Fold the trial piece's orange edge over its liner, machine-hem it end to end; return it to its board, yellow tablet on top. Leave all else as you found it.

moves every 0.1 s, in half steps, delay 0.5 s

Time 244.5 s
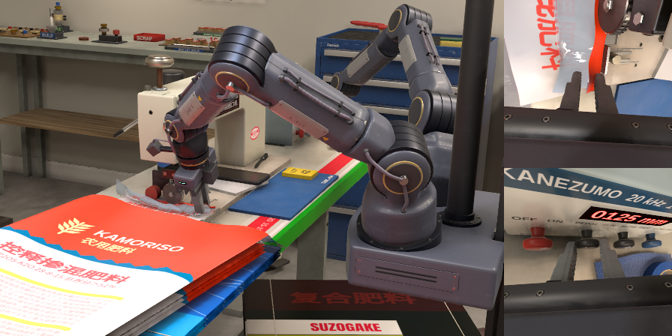C517 R543648840462572558535454581029e597558752 L472650657510593536538463585014e494554577

L500506496486498507500
L500504496
hold
hold
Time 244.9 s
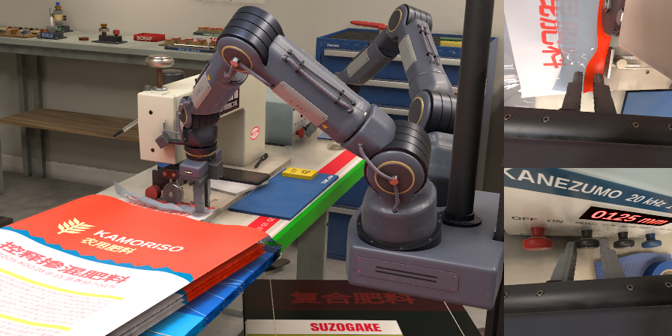C517 R543648840462572558535454581029e597558752 L472651657500599513540488591014e497549590

hold
hold
R500498500487500506500 L501504497504500509500
R499500498474500510500 L501502497509500518500
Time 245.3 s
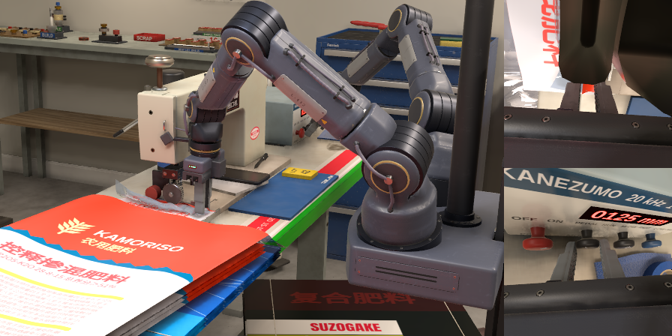C517 R543648840462572558535454581029e597558752 L472651657496600505539497592016e498548594

R499500498469500513500 L503502496510500520500
R499500498467500514500 L500502496510500522500
R499500498468500516500 L500502496509500522500e520480506
R497498499468500516500 L503502496508500521500
R497498499467500514500 L501502497508500516500
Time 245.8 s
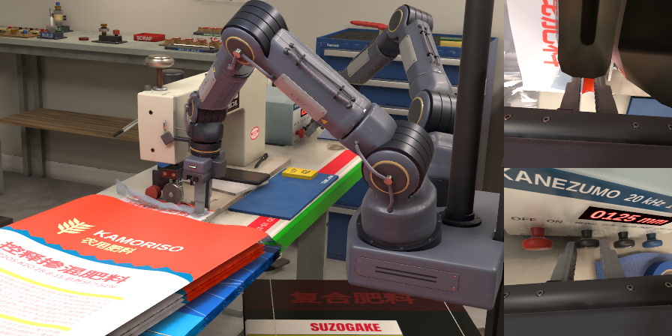C517 R543648840460575552536460584029e601561754 L472651657492599507539497592016e500546594

R497498499467500514500 L501502497508500512500
R497498499468502516500 L497502499505500511500
R497498499469502515500 L493502503504500509500
R497498499475502512500 L478504510504500509500
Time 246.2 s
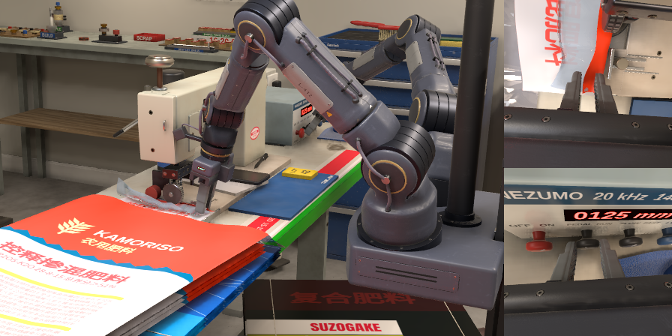C517 R543648839451581533539487591029e605569757 L472651657476596513540498592016e505540595

R497498499482502509500 L467504518504500509500
R498498501501502502500 L461504521503500507500
R498498501519502493500 L462504518504500505500
R499500503530502488500 L474504510
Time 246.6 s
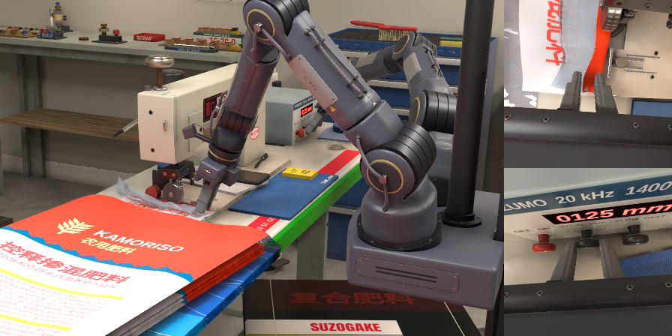C517 R543648839443581511539515591029e602582762 L471651657467593517541498591016e508538597

R499500503533502486500
R499498503533502486500 L498504501
R499498503533502486500
R499498503535500485500
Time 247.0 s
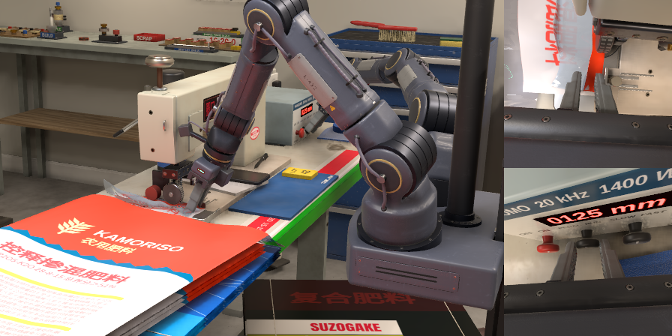C517 R543648839440580506538522590029e601583762 L464651661462590520541497591017e506540600

R499500503535500485500
R499498503533500486500
R499498503533500486500
R499498503530500488500
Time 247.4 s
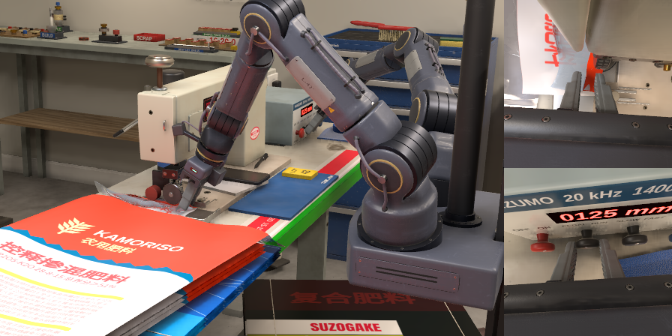C517 R543648839449582526539496592029e604570758 L462651662461590520541497591017e505541601

R498498501524500491500
R498498501515500495500
hold
hold
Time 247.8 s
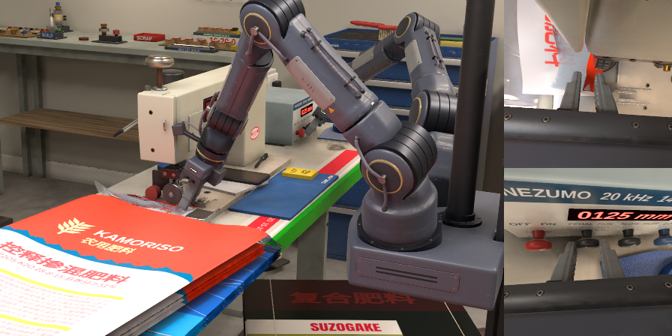C517 R543648840458578546537468587029e601561754 L462651662461590520541497591017e505541601

R498500501487500506500 L499502498498498501500
R498500501475500512500 L499500498496498502500
R498500501469500515500 L500498500
R497500499468500516500
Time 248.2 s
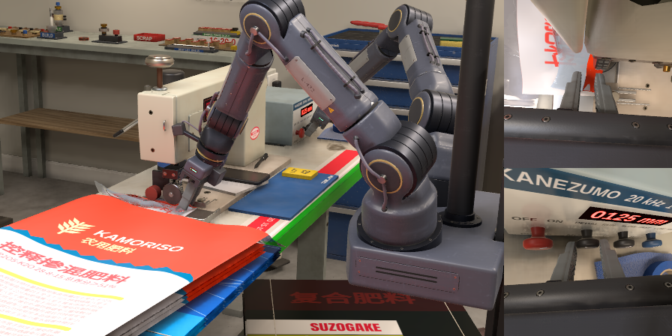C517 R543648840463573557535454581029e597558752 L462651662461590520541497591017e505541601

R497500499468500516500 L501496497
R497500499468500516500 L503494496
R497500499468502516500
R497500499468502516500
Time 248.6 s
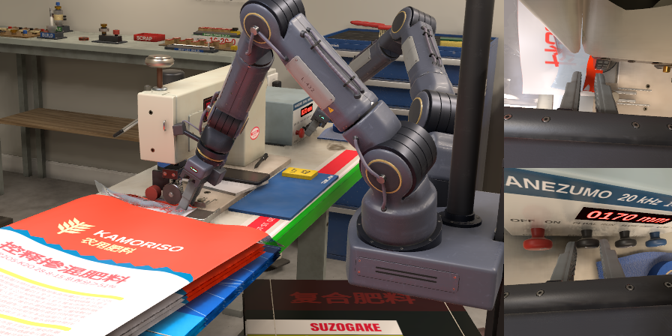C517 R543648840458577548537467587029e603562755 L462651662460590518540499592017e506541602

R497500499468502516500
R497500499468502516500
R497500499473502513500
R497500499482502509500
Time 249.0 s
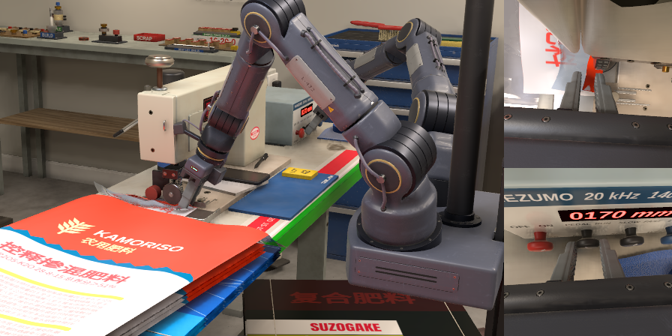C517 R543648839450582527539494592029e605571758 L462650662460590518540499592017e506540601

hold
R498500501502502499500
R498500501517502494500
R499500503530502488500
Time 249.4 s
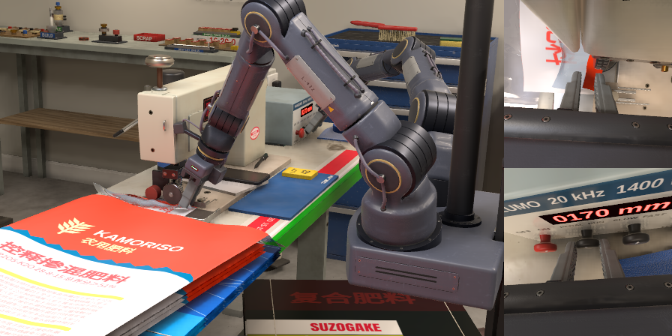C517 R543648839441580507538521590029e601585762 L462650662460590518540499592017e506540601

R499500503533502486500
R499500503533502486500
R499500503533502486500
R499500503535502485500
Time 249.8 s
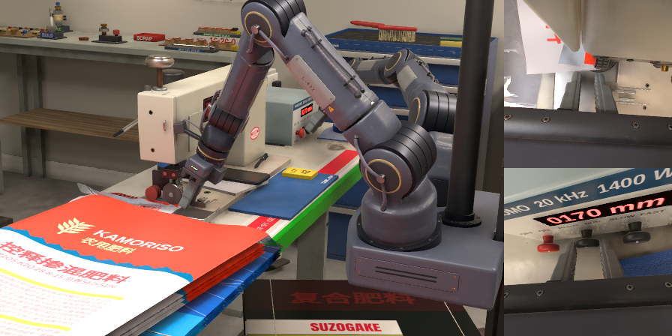C517 R543648839440580504538524589029e601584762 L462650662460590518540499592017e506540601

R499500503535502485500
R499500503533500486500
R499500503533500486500
R499500503533500486500
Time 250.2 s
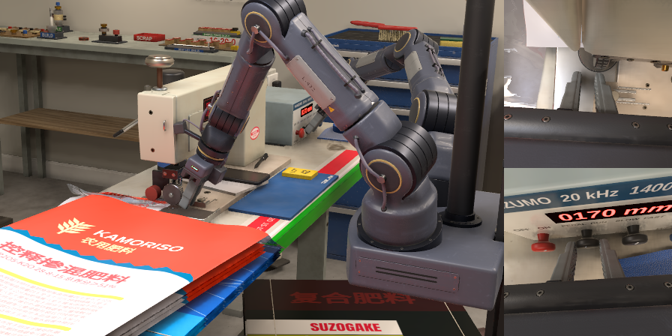C517 R543648839448582524539497592029e604571758 L462650662460590518540499592017e506540601

R499500503526500490500
R496500502515500495500
R498500501508500498500
hold
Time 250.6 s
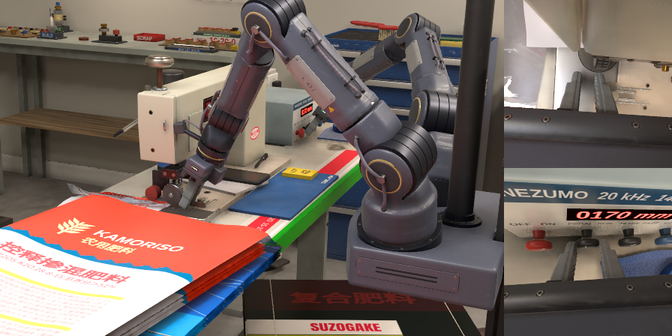C517 R543648840457578545538470588029e602562754 L462650662460590518540499592017e506540601

hold
hold
hold
R501498497500500500500
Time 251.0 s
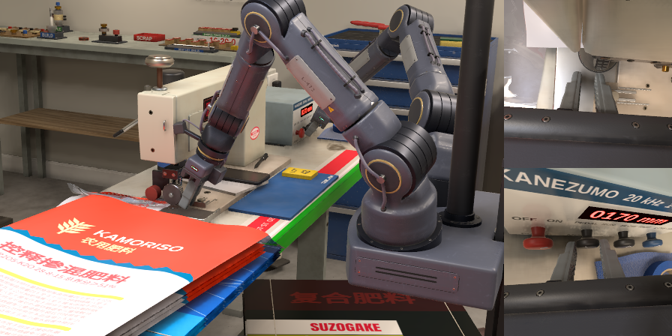C517 R543648840462573557535454582029e597558752 L462650662460590518540499592017e506540601

hold
hold
hold
R501496497
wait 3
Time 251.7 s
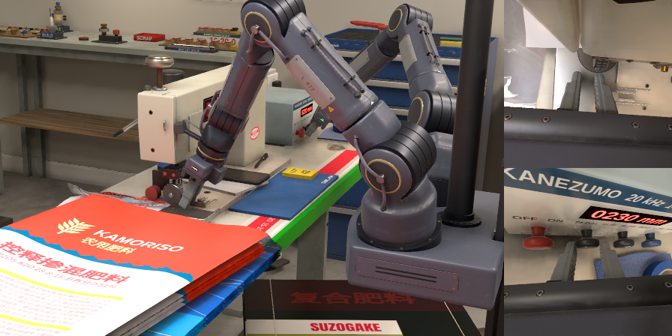C517 R543648840462573557535454581029e598558752 L462650662460590518540499592017e506540601

R500498500500500500517 L499476474500500500527
R498500501 L495452449502500499500
L491440435507500497500
R498500501 L487438435515500490500
L481444442529502482500e515494388
L475446448540502476500e509512380
R507488488 L471448454545504474500e501528386
R516474477 L468446458549504472500e496538395
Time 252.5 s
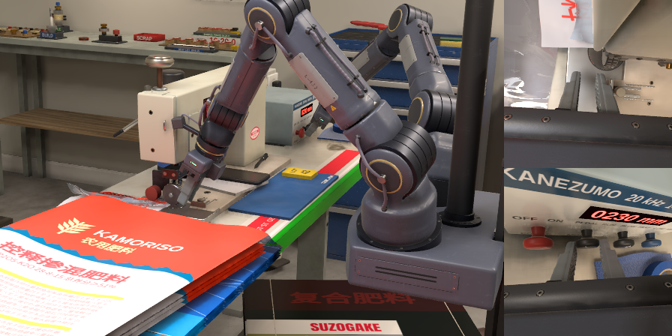C517 R543648840462573557535454581039e597558752 L461643655461590519540498592033e510535590

R520458468 L465448474548504475500e485548418
R524452462503500501539 L461454497544504476500e469560444
R525448446 L451460523539504479500
R520450431 L447468550530502483500
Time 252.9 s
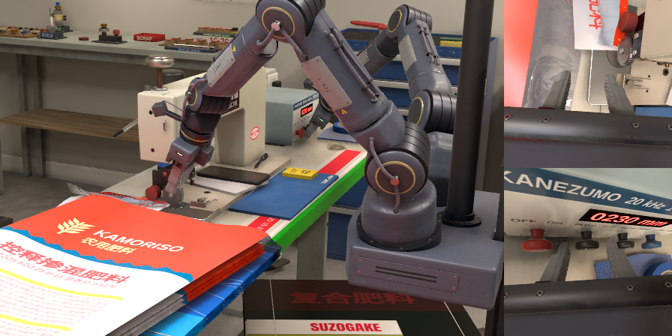C517 R543648840462573557535454582046e598558752 L457631643474588540538471588044e513537565

R512456419 L444474569524502486500
R507464408 L443478579523502487500
R504468403 L443478581523502489500
R502468403 L443478581523500489500
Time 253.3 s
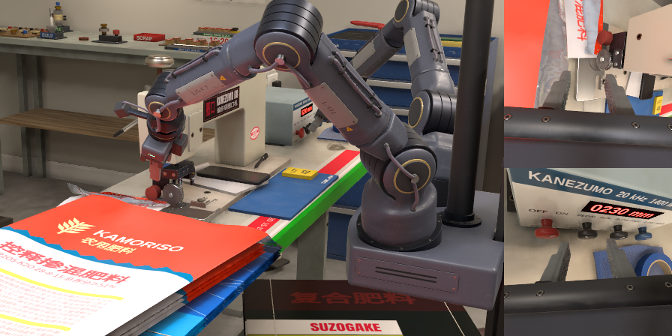C517 R548639832462572558535453581046e602547744 L448620640490572569532437571044e507549552

R501472415 L451480573519500489500
R498480432 L462486560516500492500
R498484441 L470490552514500493500
R498488445497500499500 L476494547511500495500
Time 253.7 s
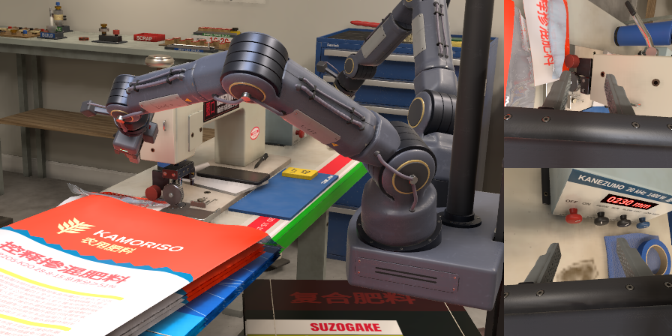C517 R550630814462572558535453581085e603533729 L435615655499558581525422557044e493562561

R494492447 L486502545507500497500
R493496452497500499500 L496510542
R492496455 L499514538
R490498452494502496500 L500514538
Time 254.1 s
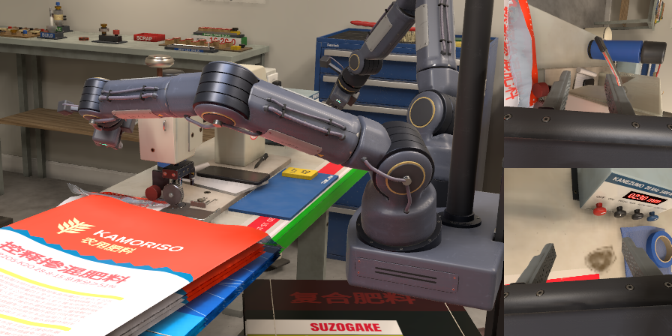C517 R550625797462572558535453581085e602525716 L425611670504546589519413545044e484573573

R487504442484504490500 L504514536
R483510433475506485500 L502514532
R475516421467508483500 L500504529
R469524413464508482500 L494490520
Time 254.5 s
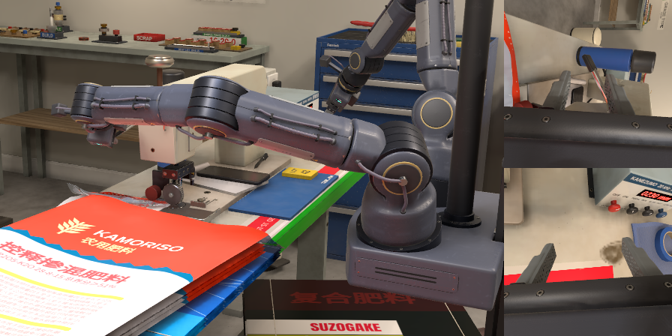C517 R549624786462573557535454582085e599522708 L422612680505542591517410541044e482579582

R466532406462508481500 L492472515
R462534407461508479500 L491458509
R462534407461508479500 L494446505
R463532409462508481500 L502442504
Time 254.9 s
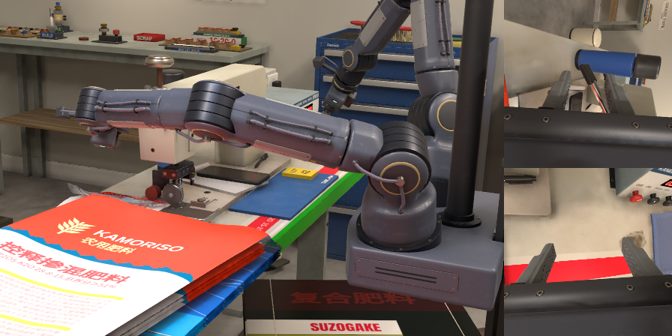C517 R545626772471583547535463586085e590520698 L422616688505542590517410541044e481581589

R470526424468506484500e440520496 L508442503
R478520442474506488500 L514442502
R488512466485504492500 L520446499
R496504487 L524450495
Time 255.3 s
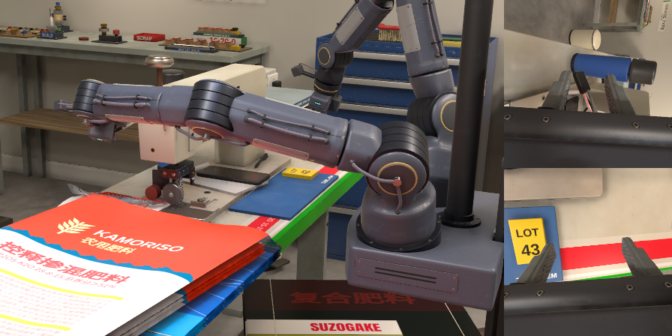C517 R537633752487597523536483592085e576522693 L419610691505543590517411541044e482580594

R501498497498500501500 L526458494
L523464493
L518474496
hold
